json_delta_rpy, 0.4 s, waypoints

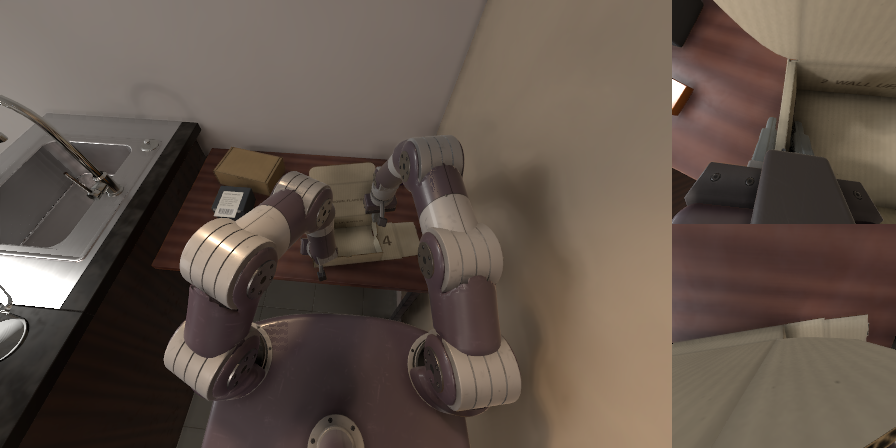R 534 -105 864, 10 2 -99, 18 -98 0, 0. L 447 111 809, 52 26 -81, 14 -97 -21, 23. Base. Head 3 57. Camera 5 4 1622, 55 3 -84, 5 -100 0

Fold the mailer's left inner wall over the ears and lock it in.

{"right": {"position": {"x": -2.4, "y": -1.3, "z": -12.4}, "rotation": {"roll": -0.1, "pitch": 0.9, "yaw": 0.0}}, "left": {"position": {"x": -0.2, "y": 9.1, "z": -13.0}, "rotation": {"roll": 14.4, "pitch": 0.2, "yaw": 1.6}, "grip": 0.20}, "base": {"forward": -0.1, "left": 0.2, "turn_left": 0.0}}
